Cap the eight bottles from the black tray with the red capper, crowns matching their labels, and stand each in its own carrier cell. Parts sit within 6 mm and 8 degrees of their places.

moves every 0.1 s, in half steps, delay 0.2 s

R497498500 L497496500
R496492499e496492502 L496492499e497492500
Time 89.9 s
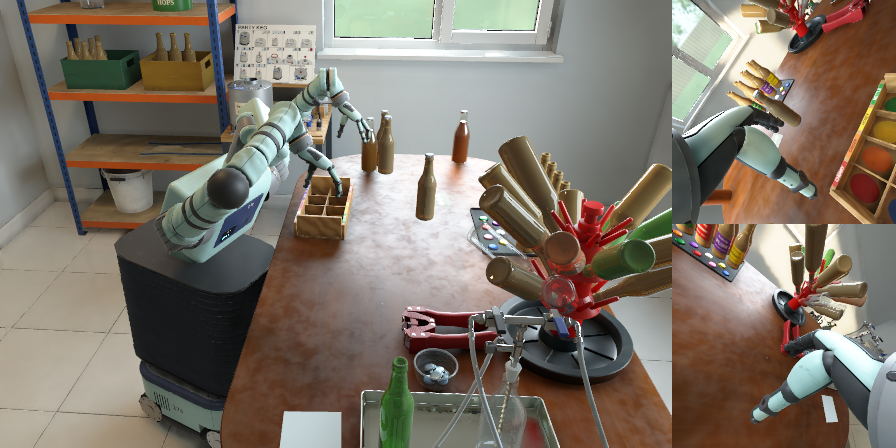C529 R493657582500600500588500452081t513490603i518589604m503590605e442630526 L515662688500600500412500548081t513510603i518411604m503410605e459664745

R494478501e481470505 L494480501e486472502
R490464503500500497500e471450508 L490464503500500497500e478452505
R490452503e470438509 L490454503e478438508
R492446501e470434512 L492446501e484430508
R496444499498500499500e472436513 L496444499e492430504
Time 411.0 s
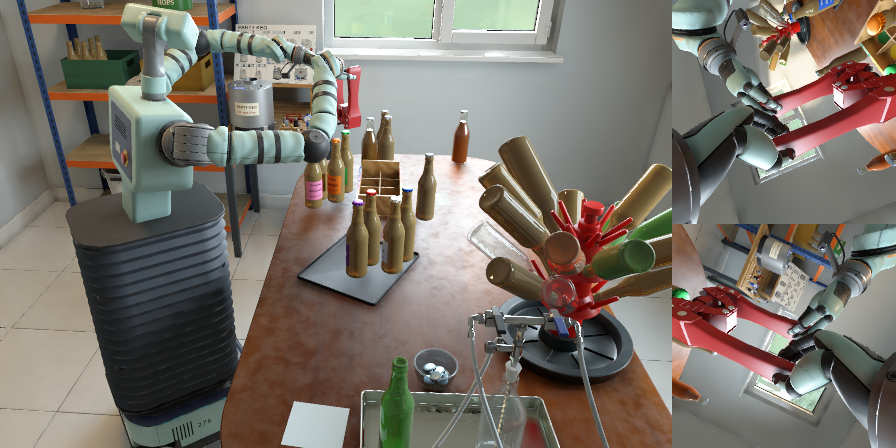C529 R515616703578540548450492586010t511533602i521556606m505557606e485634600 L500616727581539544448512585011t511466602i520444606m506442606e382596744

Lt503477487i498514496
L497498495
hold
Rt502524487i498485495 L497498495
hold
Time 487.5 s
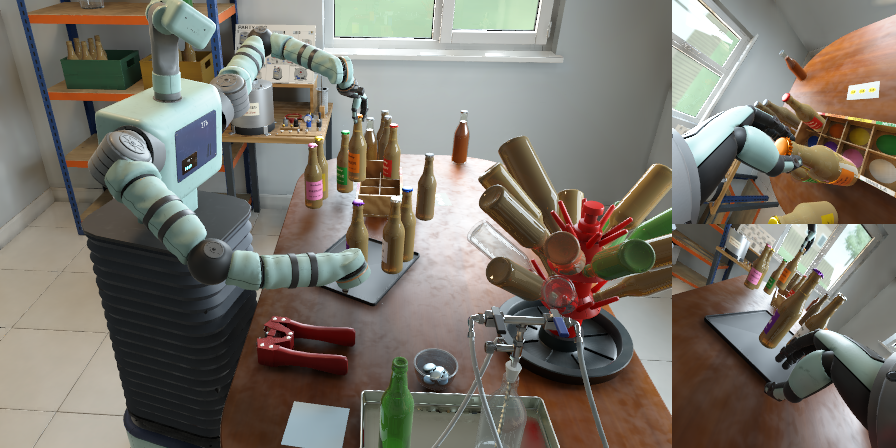C529 R509699534489595529535476591030t512518604i520561605m505561606e439649482 L522647691500600500442500418020t513478605i520448605m505444606e442589706

L558494536498536499500
L552498541500534497500
L546500542500532497500
L539498541501530498500
L533492536501526498500
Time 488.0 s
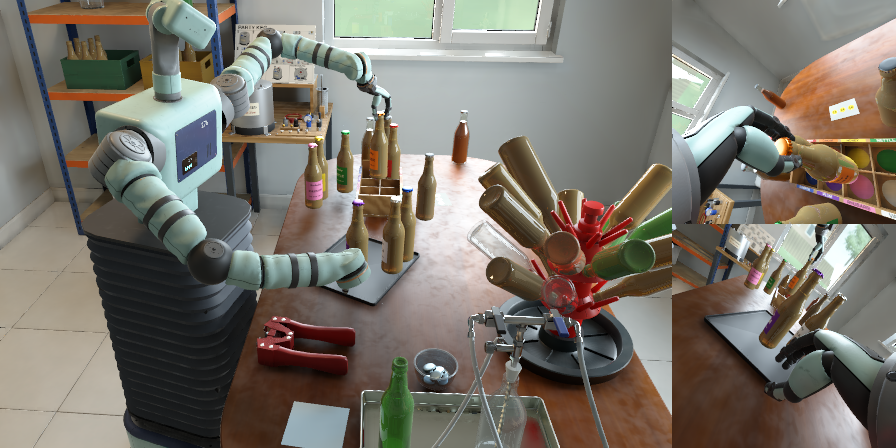C529 R509699534489595529535476591030t512518604i520561605m505561606e439649482 L540647699499600499418499443020t513478605i520448605m505444606e449589704

L526486531500522497500
L521486525500516497500
L515488517501512498500
L508488509501508498500
L503490502501506498500
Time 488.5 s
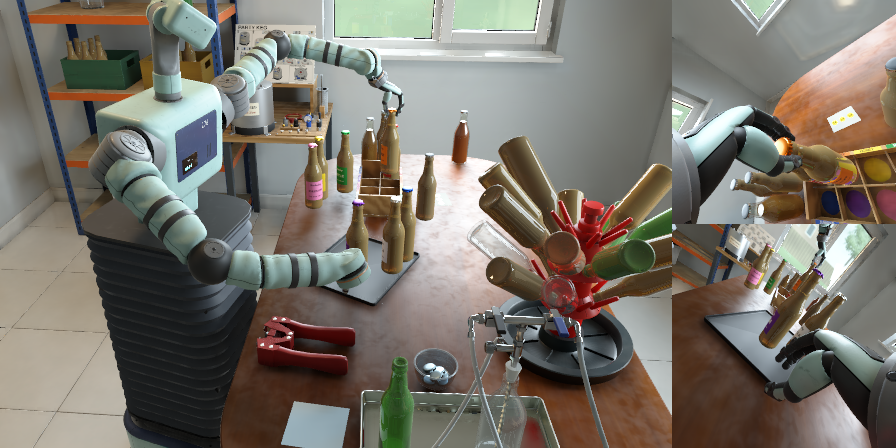C529 R509699534489595529535476591030t512518604i520561605m505561606e439649482 L550647708499600499407499463020t513478605i520448605m505444606e454590702

L500492500
hold
hold
hold
hold
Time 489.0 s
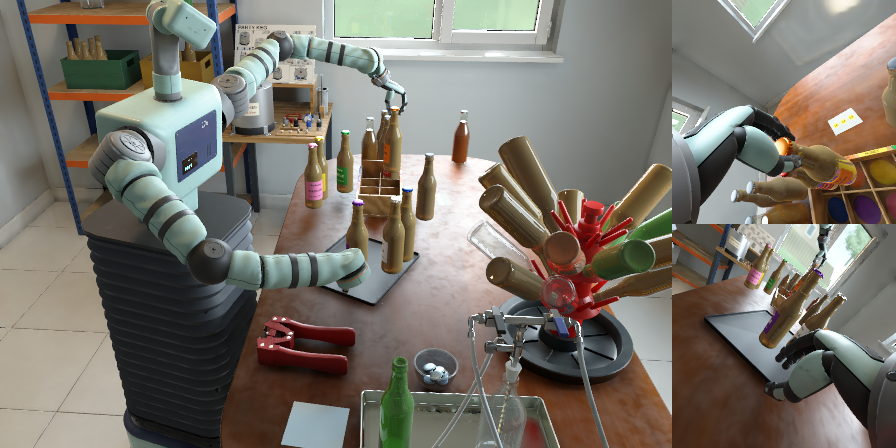C529 R509699534489595529535476591030t512518604i520561605m505561606e439649482 L552647710500600500405500468020t513478605i520448605m505444606e456591702

hold
L496506499
L494522498
L495540496
L495550496
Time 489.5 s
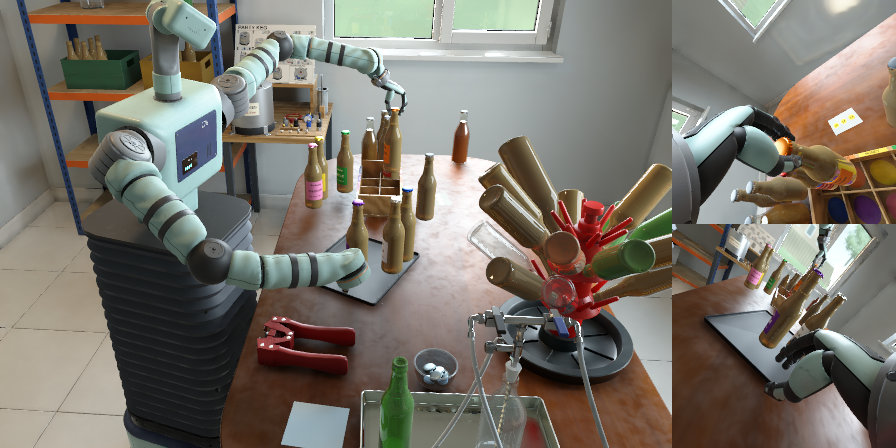C529 R509699534489595529535476591030t512518604i520561605m505561606e439649482 L551648710500600500405500467020t513478605i520448605m505444606e456591702

L494544498
L494530495i498509497m499513494
L495512496
L494498498
hold
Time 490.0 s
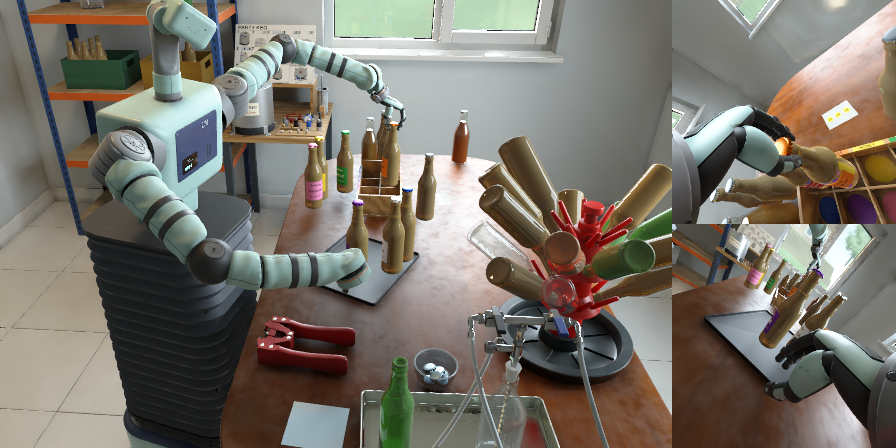C529 R509699534489595529535476591030t512518604i520561605m505561606e439649482 L551661709500600500405500468020t513478604i520448605m505444606e458593701

hold
hold
hold
L497500498
L497506498
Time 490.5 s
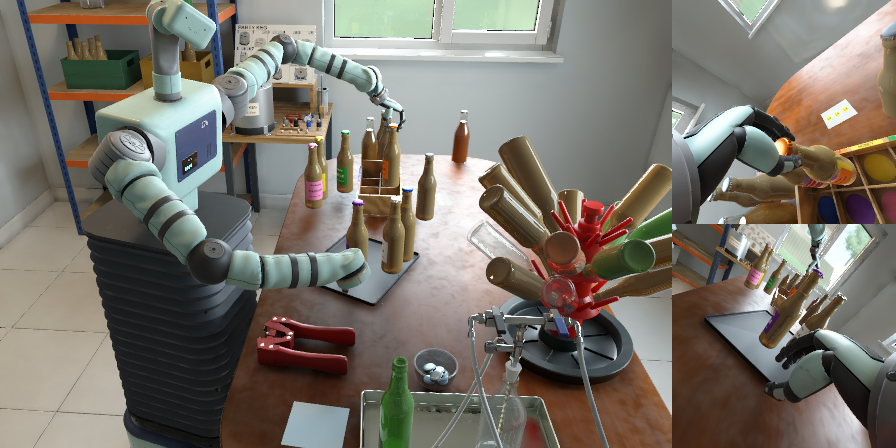C529 R509699534489595529535476591030t512518604i520561605m505561606e439649482 L551662709500600500405500467020t513478605i520448605m505444606e458593701

L496510499
L497512498
L495510496
L497508498t501484495i499507498m500510496
L497502498t500494499i500502499m500503499
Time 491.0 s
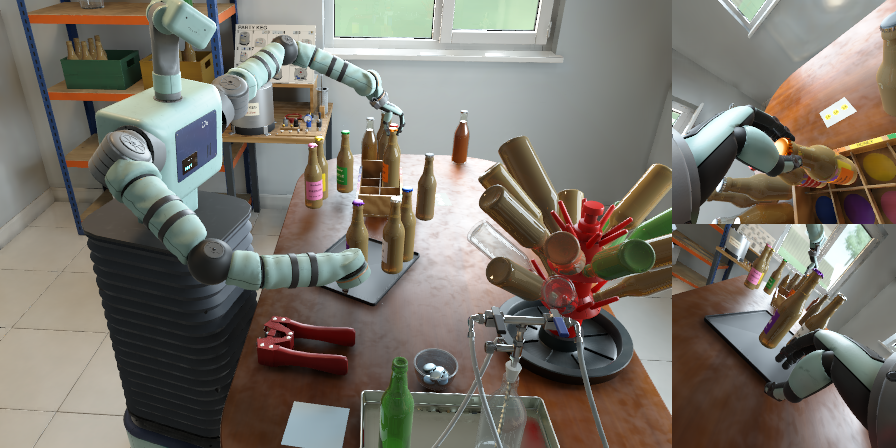C529 R509699534489595529535476591030t512518604i520561605m505561606e439649482 L551666709500600500405500467020t513478605i520448605m505444606e459594701

Lt500501500i500499500m500499500
L494492498t500501500i500499500m500499500
L494490498t500501500i500498500m500499500
Lt500502500i500498500m500498500
Lt500505500i500493500m500495499
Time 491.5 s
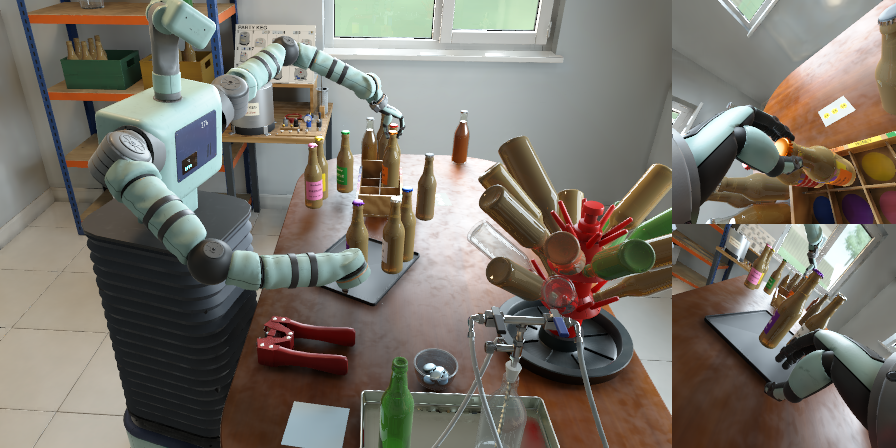C529 R509699534489595529535476591030t512518604i520561605m505561606e439649482 L551667709500600500405500467023t513480605i520446605m505442606e460594701

Lt500510500i500488500m500489499
Li499488500m501488499
Lm501494500
Li500497500
Lm500502500
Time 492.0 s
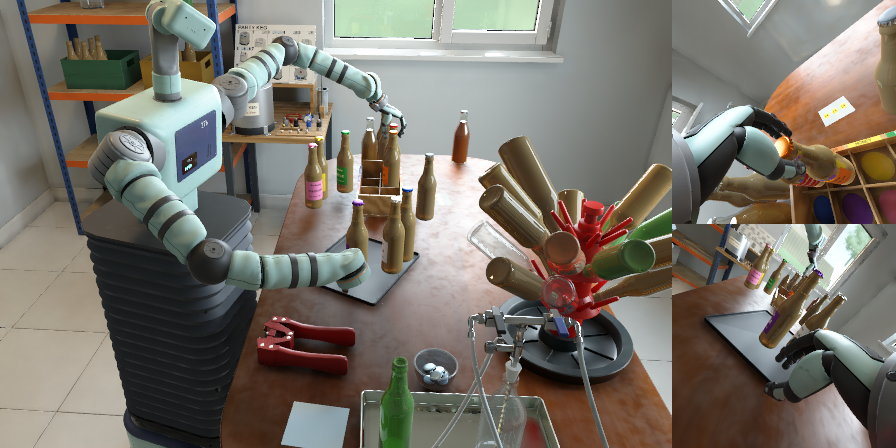C529 R509699534489595529535476591030t512518604i520561605m505561606e439649482 L550667709500600500405500467043t513488605i520435606m505432605e460594701

hold
hold
hold
hold
Le502506501
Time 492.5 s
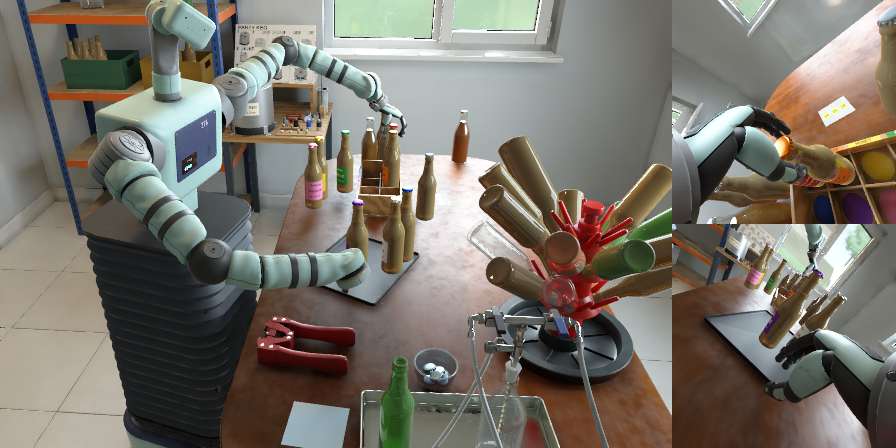C529 R509699534489595529535476591030t512518604i520561605m505561606e439649482 L550667709500600500405500467047t513490605i520432606m505431605e460594701

Le499514504
hold
Le499514504
hold
Le498518506
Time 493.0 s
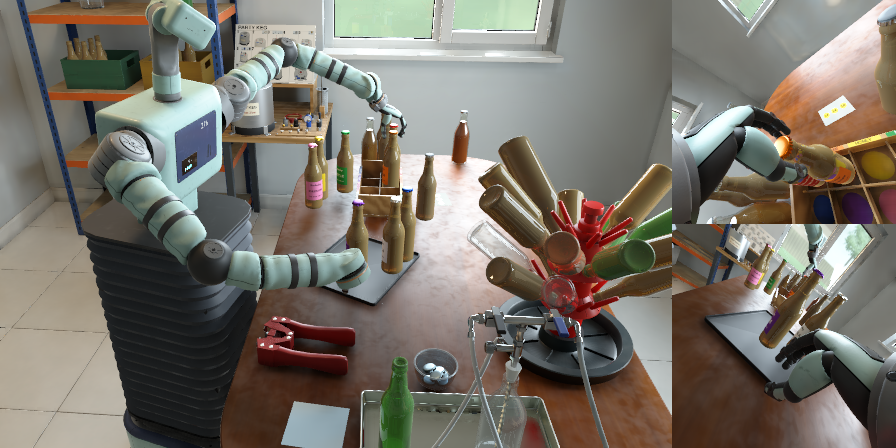C529 R509699534489595529535476591030t512518604i520561605m505561606e439649482 L550667709500600500405500467047t513490605i520432606m505431605e459596702

hold
Le497526508
L500496497498502499500e494528508
Le495534509
Le493536509
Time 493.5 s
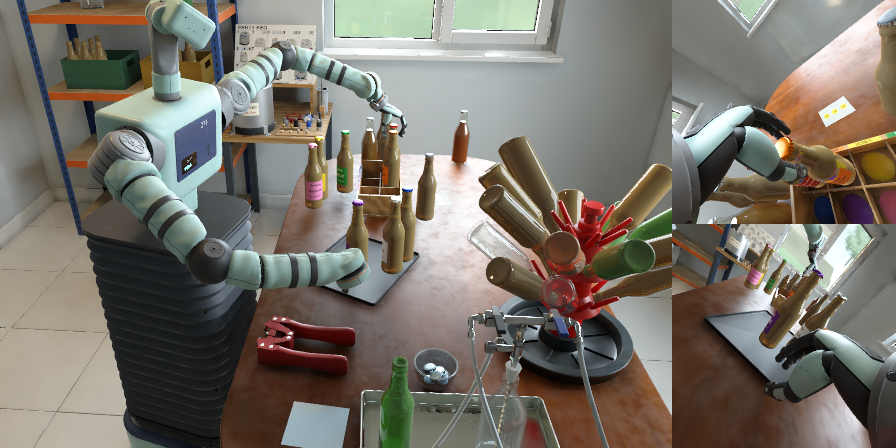C529 R509699534489595529535476591030t512518604i520561605m505561606e439649482 L550667709500600500405500468047t513490605i520432606m505431605e458600703

L497496498e493546509
Le491564511
Le488578509
Le496586502
Le501594493
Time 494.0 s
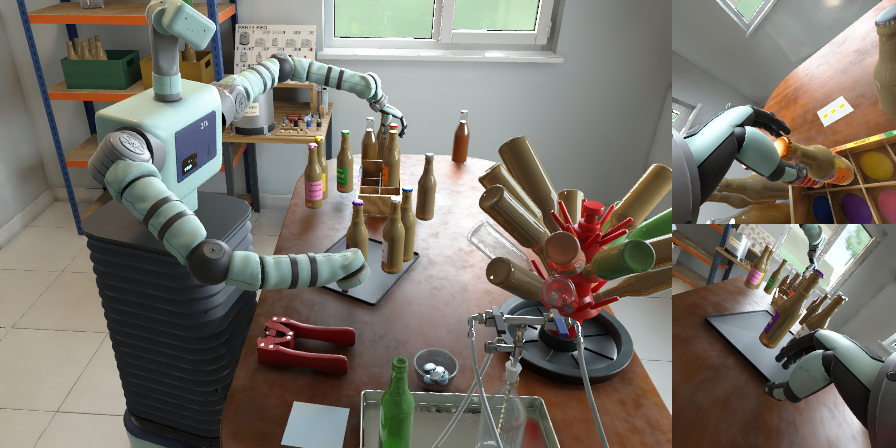C529 R509699534489595529535476591030t512518604i520561605m505561606e439649482 L551667709500600499405499468047t513490605i520432606m505431605e455611706

L498494499e509596482
Le515596471
Le518578468
hold
hold
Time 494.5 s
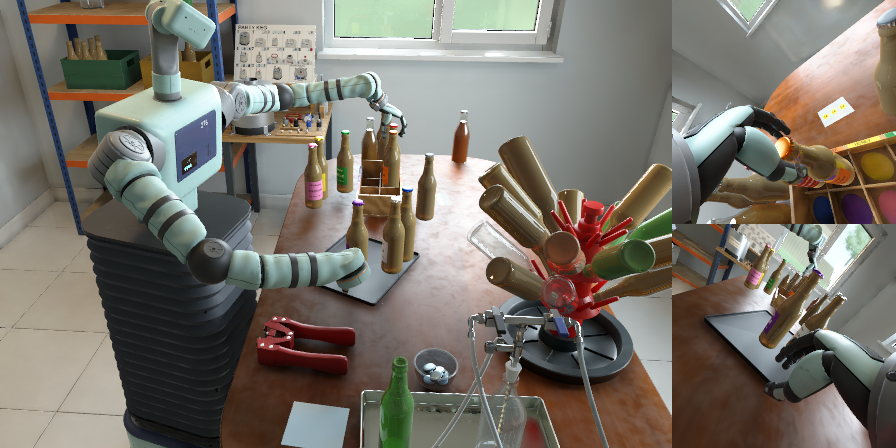C529 R509699534489595529535476591030t512518604i520561605m505561606e439649482 L550667709500600499405500468047t513490605i520432606m505431605e455635703

hold
L496480499
L494462498
L485446496500508500500
L468438495500520500500
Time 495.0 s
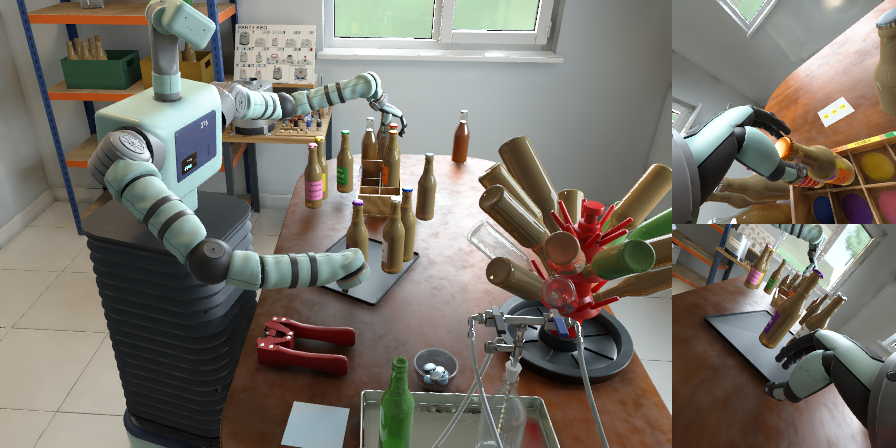C529 R509699534489595529535476591030t512518604i520561605m505561606e439649482 L550666709500600499405500468047t513490605i520432606m505431605e456639702

L445442492500528500500e464490520
L426454490500534500500e450506519
L416468487500536500500
L412480486500536500500
L412490486502536501500
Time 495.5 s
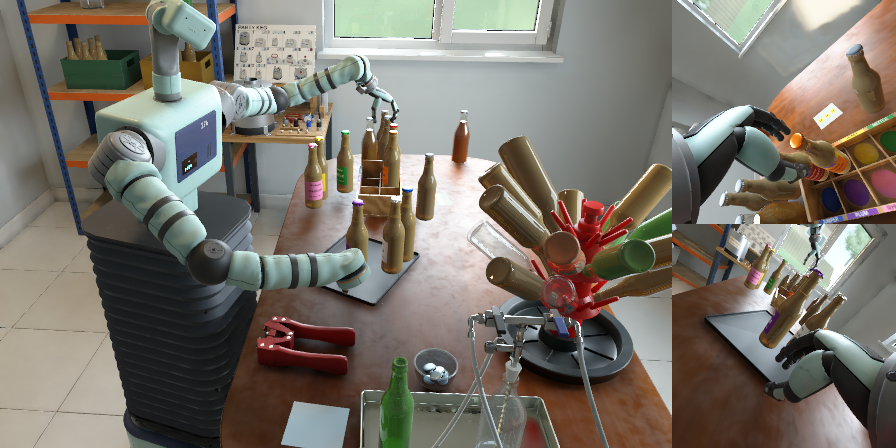C529 R509699534489595529535476591030t512518604i520561605m505561606e439649482 L540652708500600500401500487047t513490605i520432606m505431605e448636706

L412496486500536503500
L412502486499538502500
L410510488499538502500e440530496
L410516488499536502500e442530493
L413520488499536502500e441526491
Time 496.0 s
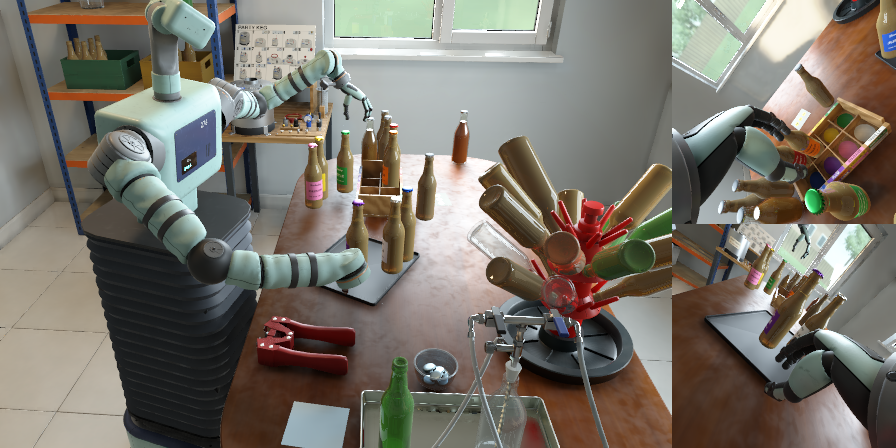C529 R509699534489595529535476591030t512518604i520561605m505561606e440649482 L516650705501600501402501521047t513490605i520432606m505431605e430642709

L416524487499536502500e440522489
L420524488499534502500e444518487
L436516490500528503500e456510491
L455508493500518503500e471504495
L477502494499510502500
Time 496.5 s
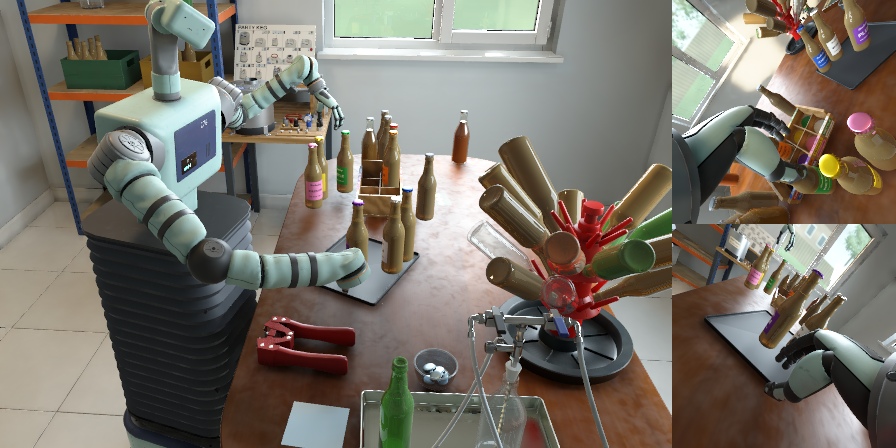C529 R509699534489595529535476591030t512518604i520561605m505561606e440648483 L494656702501600501415501552047t513490605i520432606m505431605e413649706

hold
hold
hold
hold
hold
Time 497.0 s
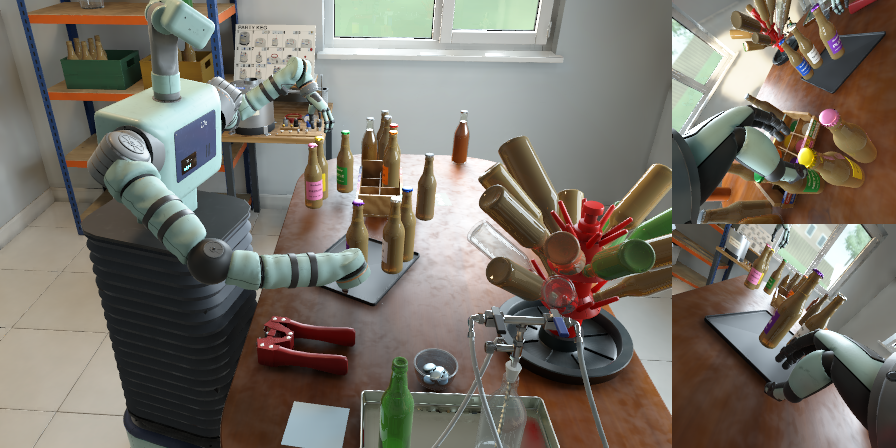C529 R509699534489595529535476591030t512518604i520561605m505561606e440649483 L488658701500600500420500560047t513490605i520432606m505431605e409650705

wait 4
L494510501
L492524501
L493536499
L496542499t500497500i500503500m500503500
L496538499t500495500i500505500m500505500
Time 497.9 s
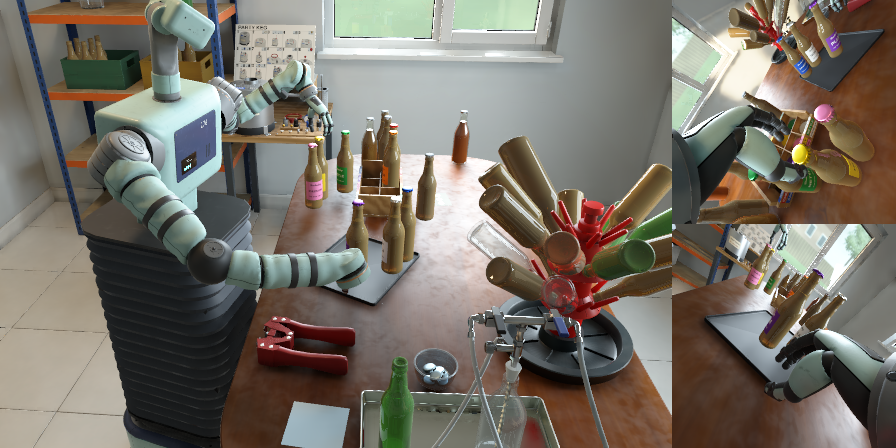C529 R509699534489595529535476591030t512518604i520561605m505561606e440649482 L487662701500600500420500560047t513490605i520432606m505431605e408652704

L497528500i500505500m500505500
L498514499t500495500i500506500m500505500
Lt500496500i500506500m500505500e504508495
Lt500496500i500506500m500505500
Lt500495500i500506500m500505500
